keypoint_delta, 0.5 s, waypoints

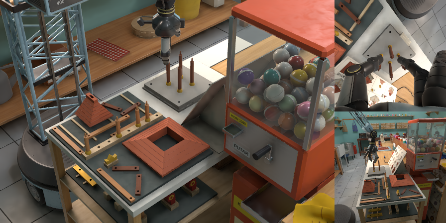R -26 1026 1658, -1 100 7, 10 -6 99, 38, tips 0 -31 176, 30 121 160, 0 30 178, -30 122 159. Camera 2041, -1 62 79, 100 2 0

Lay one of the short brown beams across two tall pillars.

R452512393428496515496486551t500485500i500504497m500514500r500502498
